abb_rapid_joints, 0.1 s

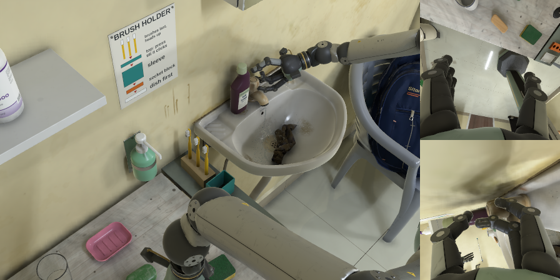R joints 74 59 -114 63 20 36 -93, 725 -379 185, 68 66 -32, -23 -22 -95, 8, tips 0 -42 145, 23 17 145, 0 -16 121, -23 23 145. L joints -19 133 9 109 -62 33 -142, 458 443 340, 0 0 -100, 0 -100 0, 126, tips 0 76 145, 23 -74 147, 0 -74 147, -23 -74 147. Torso joints 860. Base. Camera 232 756 1259, 34 -57 -75, -85 -53 1
T_ROB_R: MoveAbsJ [74.2,58.9,-113.8,63.1,20.4,36.2,-93.2], vmax, fine, tool0;
T_ROB_R: g_MoveTo 8.1;
T_ROB_R: Set_thumb [0.0,-42.0,144.7];
T_ROB_R: Set_index [23.0,17.2,145.1];
T_ROB_R: Set_middle [0.0,-16.2,120.9];
T_ROB_R: Set_ring [-23.0,22.8,145.3];
T_ROB_L: MoveAbsJ [-18.7,132.7,9.3,108.6,-61.6,33.0,-142.0], vmax, fine, tool0;
T_ROB_L: g_MoveTo 126.1;
T_ROB_L: Set_thumb [0.0,75.7,144.9];
T_ROB_L: Set_index [23.0,-74.1,146.5];
T_ROB_L: Set_middle [0.0,-74.1,146.5];
T_ROB_L: Set_ring [-23.0,-74.1,146.5];
Set_torso [860.4];
Set_base [0.0,0.0,0.0];

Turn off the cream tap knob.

T_ROB_R: MoveAbsJ [74.1,59.5,-113.2,67.2,20.3,29.1,-93.2], vmax, fine, tool0;
T_ROB_R: g_MoveTo 8.6;
T_ROB_R: Set_thumb [0.0,-42.4,144.7];
T_ROB_R: Set_index [23.0,19.1,146.2];
T_ROB_R: Set_middle [0.0,-16.2,121.5];
T_ROB_R: Set_ring [-23.0,17.2,145.2];
T_ROB_L: MoveAbsJ [-19.1,132.8,9.3,108.2,-61.4,33.1,-142.2], vmax, fine, tool0;
Set_base [0.2,0.1,0.0];
